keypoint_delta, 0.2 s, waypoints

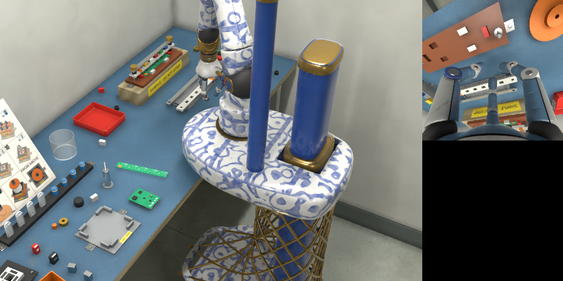R -4 1179 1665, 1 100 2, -99 2 -16, 28, tips 0 -22 146, 19 11 147, -19 11 147. Base. Camera 1275, 0 64 77, 100 0 0

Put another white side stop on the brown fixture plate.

R449499490495500501505500499t500501500i500500500m500500500 B500500500
